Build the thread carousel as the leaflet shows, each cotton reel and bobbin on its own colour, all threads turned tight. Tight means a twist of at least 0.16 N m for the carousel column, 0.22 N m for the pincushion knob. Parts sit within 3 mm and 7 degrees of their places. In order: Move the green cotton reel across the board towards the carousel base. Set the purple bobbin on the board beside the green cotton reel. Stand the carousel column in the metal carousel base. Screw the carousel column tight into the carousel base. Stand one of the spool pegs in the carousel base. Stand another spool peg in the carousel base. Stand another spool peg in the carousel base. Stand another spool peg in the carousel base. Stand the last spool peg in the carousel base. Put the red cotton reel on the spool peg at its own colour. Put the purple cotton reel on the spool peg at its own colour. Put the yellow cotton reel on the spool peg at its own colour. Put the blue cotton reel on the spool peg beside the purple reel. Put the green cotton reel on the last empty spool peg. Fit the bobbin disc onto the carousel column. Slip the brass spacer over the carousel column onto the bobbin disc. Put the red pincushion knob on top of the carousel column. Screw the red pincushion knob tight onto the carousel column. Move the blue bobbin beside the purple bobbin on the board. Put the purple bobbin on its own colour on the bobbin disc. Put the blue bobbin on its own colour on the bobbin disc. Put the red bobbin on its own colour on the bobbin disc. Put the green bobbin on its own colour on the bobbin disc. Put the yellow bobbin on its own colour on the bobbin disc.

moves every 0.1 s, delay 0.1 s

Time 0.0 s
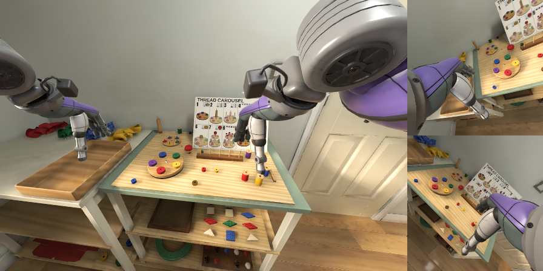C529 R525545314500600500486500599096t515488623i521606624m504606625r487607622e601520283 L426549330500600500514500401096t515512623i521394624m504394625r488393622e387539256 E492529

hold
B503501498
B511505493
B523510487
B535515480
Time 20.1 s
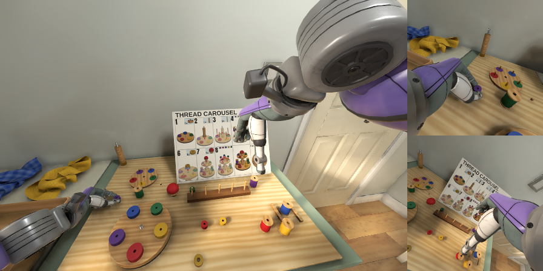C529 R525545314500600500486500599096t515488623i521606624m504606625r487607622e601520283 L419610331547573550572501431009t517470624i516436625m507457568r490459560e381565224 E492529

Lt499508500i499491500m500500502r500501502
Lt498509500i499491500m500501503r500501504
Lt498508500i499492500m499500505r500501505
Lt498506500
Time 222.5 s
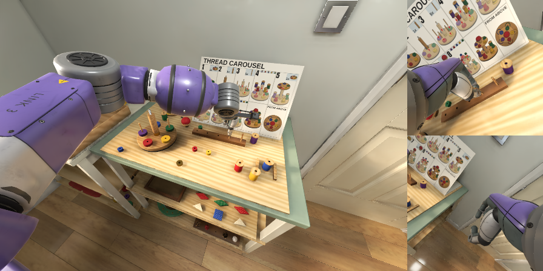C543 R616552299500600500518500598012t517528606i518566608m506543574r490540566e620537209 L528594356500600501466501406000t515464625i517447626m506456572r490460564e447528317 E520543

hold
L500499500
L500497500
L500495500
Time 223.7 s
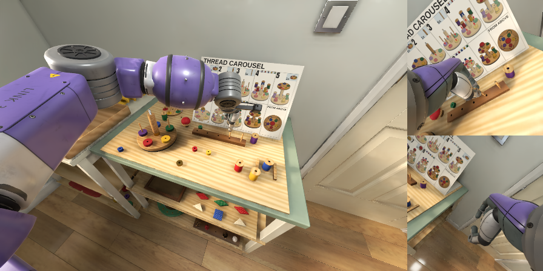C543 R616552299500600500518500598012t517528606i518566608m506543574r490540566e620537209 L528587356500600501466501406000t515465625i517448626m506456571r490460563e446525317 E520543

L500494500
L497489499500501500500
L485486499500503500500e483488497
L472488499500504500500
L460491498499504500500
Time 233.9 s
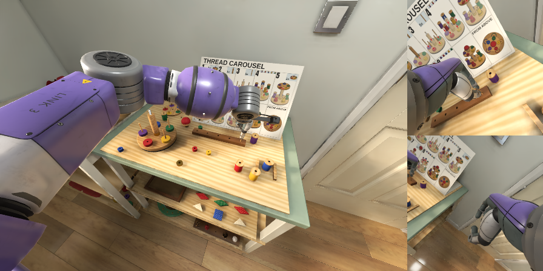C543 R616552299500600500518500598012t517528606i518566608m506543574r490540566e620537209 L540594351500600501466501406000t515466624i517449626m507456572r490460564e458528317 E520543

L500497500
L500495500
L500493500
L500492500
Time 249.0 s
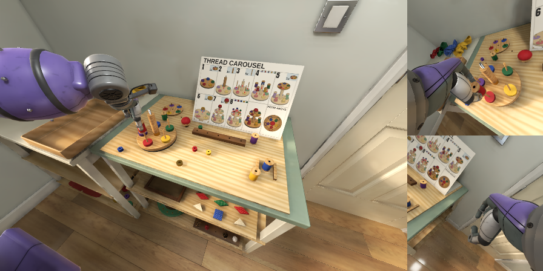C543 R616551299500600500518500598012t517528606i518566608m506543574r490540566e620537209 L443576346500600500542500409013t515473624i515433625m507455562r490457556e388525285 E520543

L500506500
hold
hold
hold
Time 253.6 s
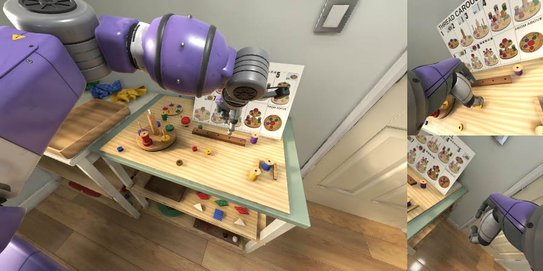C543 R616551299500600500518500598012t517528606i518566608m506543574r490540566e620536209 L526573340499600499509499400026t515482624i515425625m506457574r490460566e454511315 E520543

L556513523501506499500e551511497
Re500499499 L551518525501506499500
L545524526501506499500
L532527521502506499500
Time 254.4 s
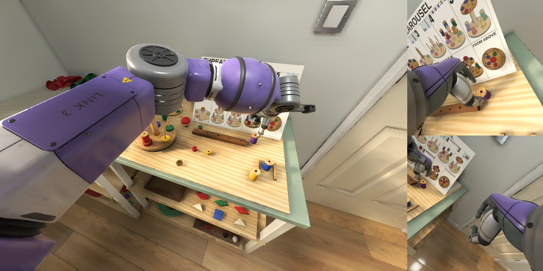C543 R616551299500600500518500598012t517528606i518566608m506543574r490540566e620536209 L554590353499600499492499400026t515482624i515425625m506457574r490460566e480525312 E520543

L499504501
hold
hold
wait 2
L500505500
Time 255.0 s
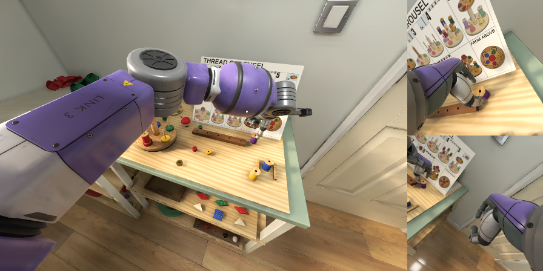C543 R616551299500600500518500598012t517528606i518566608m506543574r490540566e620536209 L554591353500600500492500400026t515482624i515425625m506457574r490460566e479526312 E520543

L500511500
L499516500
L499516500
L500512500
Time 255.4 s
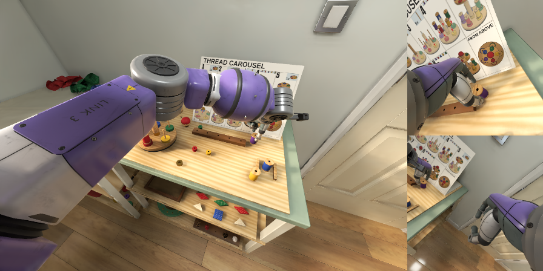C543 R616551299500600500518500598012t517528606i518566608m506543574r490540566e620536209 L553597353500600500492500400026t515482624i515425625m506457574r490460566e480529312 E520543

L500507500501500499500
hold
hold
hold
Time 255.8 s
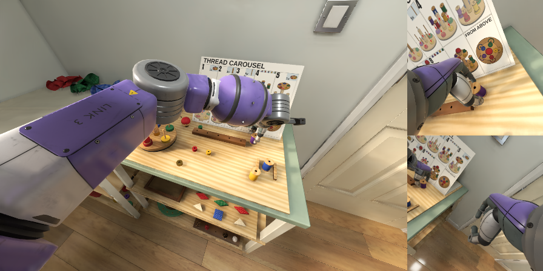C543 R616551299500600500518500598012t517528606i518566608m506543574r490540566e620536209 L554599353500600500492501400026t515482624i515425625m506457574r490460566e479531312 E520543

Lt500495500i500504500
hold
Lt500495500i500504500
Lt500496500i500504500
Lt500496500i500504500
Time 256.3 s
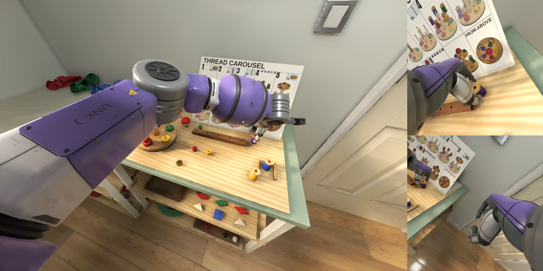C543 R616551299500600500518500598012t517528606i518566608m506543574r490540566e620536209 L554599353500600500492500400018t515476624i515430625m506457574r490460566e479531312 E520543

Lt500496500i500504500
Lt500495500i500504500
Lt500499500i500499500
Lt500496499i500504499m500500499
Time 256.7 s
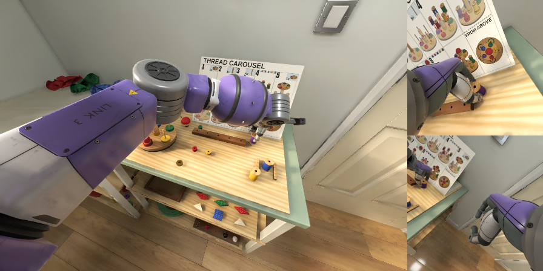C543 R616551299500600500518500598012t517528606i518566608m506543574r490540566e620536209 L554599353500600500492500400014t515473625i515432625m506457574r490460566e479531312 E520543

Lt501492498i501509498m500500497r500500497
L500499500
L500495500t500492498i501509498m500500497r500500497
L500488499t500491498m500500497r500500497
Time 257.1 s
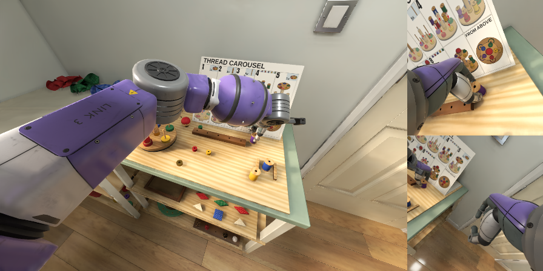C543 R616551299500600500518500598012t517528606i518566608m506543574r490540566e620536209 L553598353500600500492500400013t515472624i515433625m506456571r490460563e479530312 E520543

L498478497m500500497e496484501
L492469492m500500497r500500497e488477503
L483463484e478473505
Re500499500 L473463476m500500497r500499497e469471506
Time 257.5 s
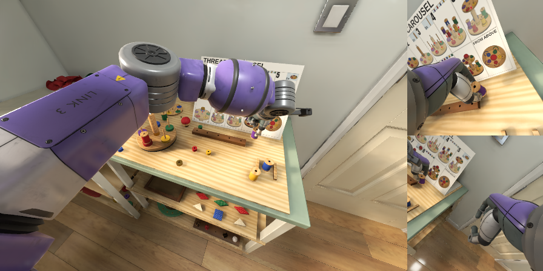C543 R616551299500600500518500598012t517528606i518566608m506543574r490540566e620536209 L550586349501600501492501400013t515472624i515433625m506456567r490460559e474521313 E520543

L464463470499500501500e460471504
L457469468m500500497r500499498e457474502
L452477468e452479500
L448480471
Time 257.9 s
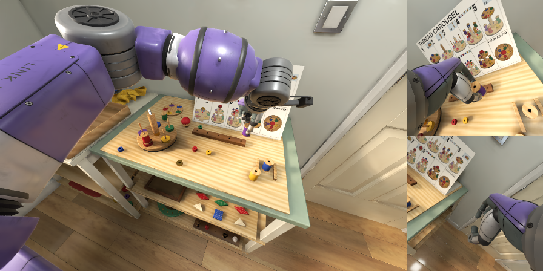C543 R616552299500600500518500598012t517528606i518566608m506543574r490540566e620536209 L533573337500600501492501400013t515472624i515433625m507456564r490458557e456511315 E520543

L446483475m500499499r500499499
L442486479
L441489484e441496487
L438491489e437499481
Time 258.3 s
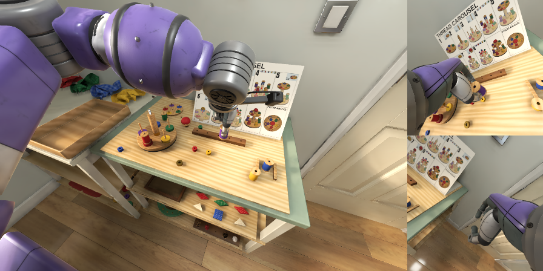C543 R616552299500600500518500598012t517528606i518566608m506543574r490540566e620536209 L509567328501600501492501400013t515472624i515433625m507455563r490457556e432508311 E520543

L437494495e435504475
L436496501
L438497507
L439498513
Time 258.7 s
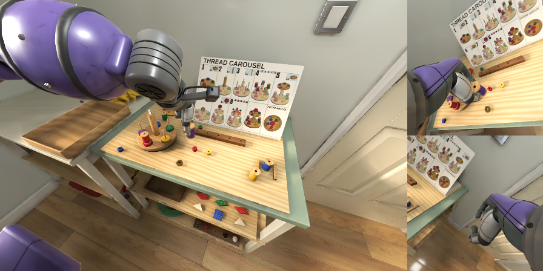C543 R616551299500600500518500598012t517528606i518566608m506543574r490540566e620536209 L483565328500600500492500400013t515472624i515433625m507455563r490457556e405513299 E520543

L441500519
L442502524
L445503529
L448504534
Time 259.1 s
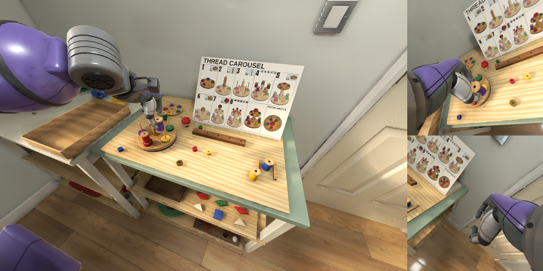C543 R616551299500600500518500598012t517528606i518566608m506543574r490540566e620536209 L459565338500600500492500400013t515472624i515433625m507455563r490457556e387524283 E520543

L449506538
L455509539
L459511541
L469514534
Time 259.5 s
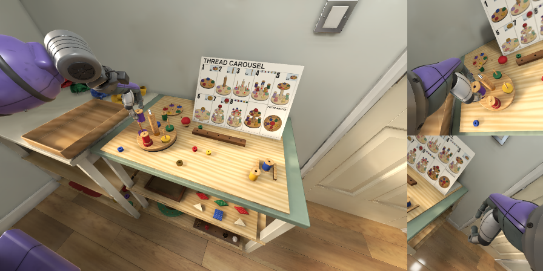C543 R616551299500600500518500598012t517528606i518566608m506543574r490540566e620536209 L439568354500600499492499400013t515472624i515433625m507455563r490457556e383528277 E520543

L480518525
L490518515
L497514506
L500508501
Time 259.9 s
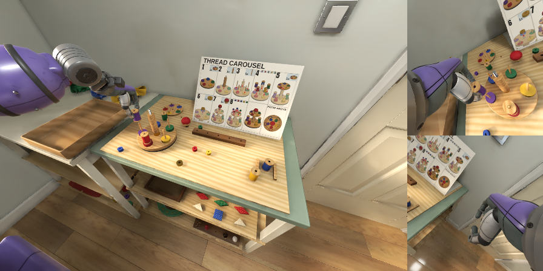C543 R616552299500600500518500598012t517528606i518566608m506543574r490540566e620536209 L433575361500600499492499400013t515472624i515433625m507455563r490457556e384528278 E520543

hold
hold
hold
L500501499501500499500
L500502498501500498500
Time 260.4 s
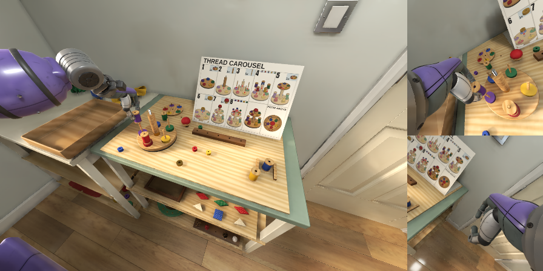C543 R616552299500600500518500598012t517528606i518566608m506543574r490540566e620536209 L433576362500600500492500400013t515472624i515433625m507455563r490457556e384529278 E520543

L500504498
L500505499
hold
hold
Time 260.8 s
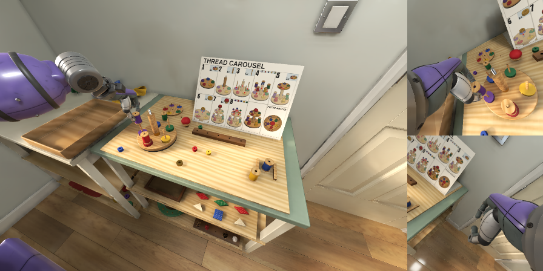C543 R616552299500600500518500598012t517528606i518566608m506543574r490540566e620536209 L433578361501600501492501400013t515472624i515433625m507455563r490457556e383529277 E520543

hold
L500502500
L500505500
L499508500
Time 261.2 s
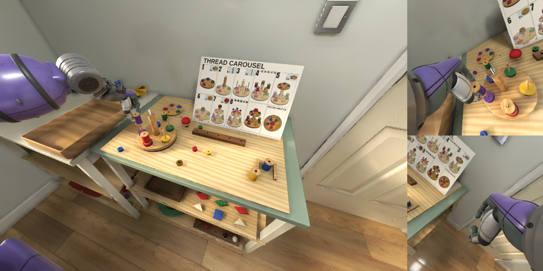C543 R616552299500600500518500598012t517528606i518566608m506543574r490540566e620536209 L433579361501600501492501400013t515472624i515433625m507455563r490457556e383529277 E520543

L499510500
L500514500
L500519500
L500520500
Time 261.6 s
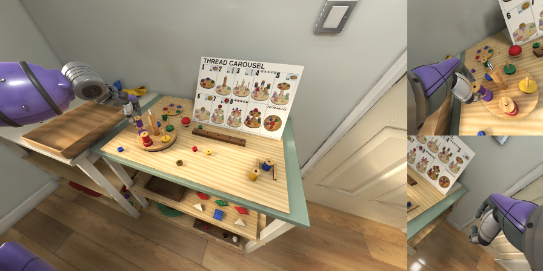C543 R616552299500600500518500598012t517528606i518566608m506543574r490540566e620536209 L433585361501600501492501400013t515472624i515433625m507455563r490457556e383530277 E520543

L500518500
L500512500
L500508500
hold
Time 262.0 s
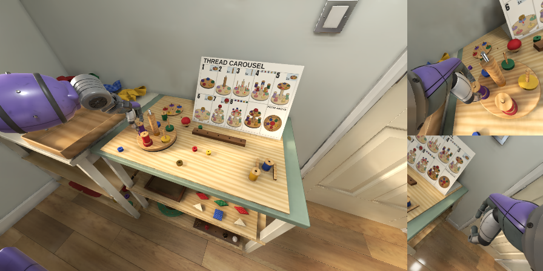C543 R616552299500600500518500598012t517528606i518566608m506543574r490540566e620536209 L433590361501600501492501400013t515472624i515433625m507455563r490457556e384531278 E520543

L500501500
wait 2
Lt500496499i501504499
Lt500501500i500501500
Li500499500
Lt500502500i500498500
Lt500502500i500498500
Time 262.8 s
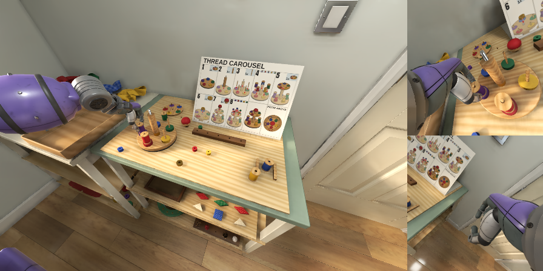C543 R616552299500600500518500598012t517528606i518566608m506543574r490540566e620536209 L433591361501600501492501400016t515474624i515431625m506455563r490457556e384531278 E520543

Lt500503500i500497500
Lt500507500i500494500m500501504r500501504
Li500495500m500501507r500501505
Lm500501507r500501505
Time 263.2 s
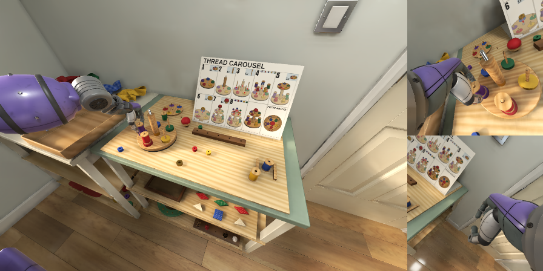C543 R616552299500600500518500598012t517528606i518566608m506543574r490540566e620536209 L433591361501600501492501400024t514480624i515426625m507456567r490458559e384531278 E520543

Lm500500506r500501505
L500497500m500500504r500501505
L500492500500501500500m500500503
L500483500500502500500
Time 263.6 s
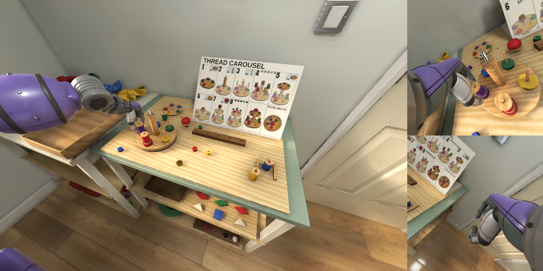C543 R616552299500600500518500598012t517528606i518566608m506543574r490540566e620536209 L433589361501600501491501400026t514482624i515425625m507457573r490460565e384531278 E520543

L501473500500502500500r500500501
L509464501500502500500
Re500500501 L521457502500503500500e507488511
L535458501499503500500e514483519
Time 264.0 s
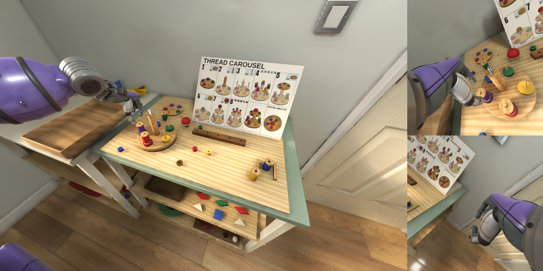C543 R616551299500600500518500598012t517528606i518566608m506543574r490540566e620536209 L436578361502600501489501401026t514482624i515425625m507457574r490460566e384530278 E520543

L546463499500503500500
L552472496500502501500
L556478494500502501500
L558484491499503500500
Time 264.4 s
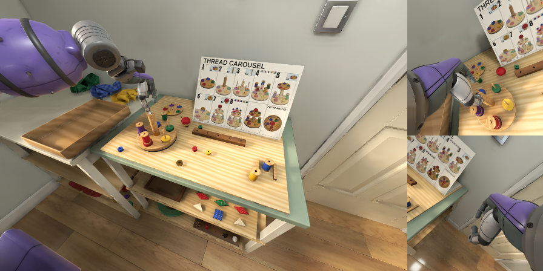C543 R616551299500600500518500598012t517528606i518566608m506543574r490540566e620537209 L458562360501600501485501401026t514482624i515425625m507457574r490460566e393521290 E520543

L558488488499503500500e530480526
L560491484500503500500
L559494482
L557497479500502500500
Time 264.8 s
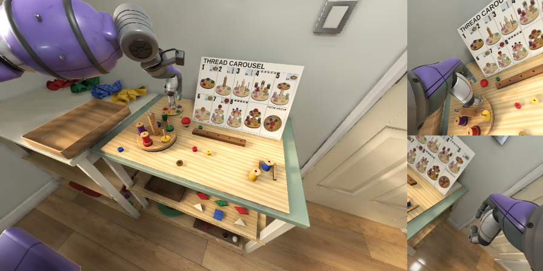C543 R616552299500600500518500598012t517528606i518566608m506543574r490540566e620537209 L483558354500600500481500402026t514482624i515425625m507457574r490460566e407514301 E520543

L557499476500503500500e539485520
L554502474500503500500e540486517
L554504472500503500500e543489516
L553508469499503500500e546493515
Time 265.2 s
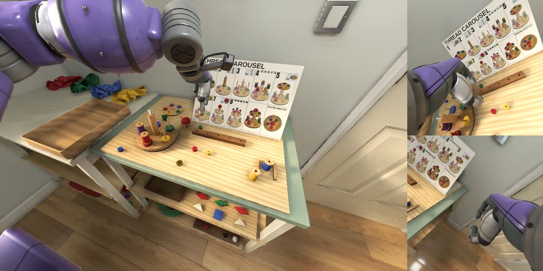C543 R616551299500600500518500598012t517528606i518566608m506543574r490540566e620537209 L507558342500600500477500403026t514482624i515425625m507457574r490460566e425508309 E520543

L550510467500503500500e545495512
L547513465500503500500e547496509
L546517463500503500500e548498507
L542523464
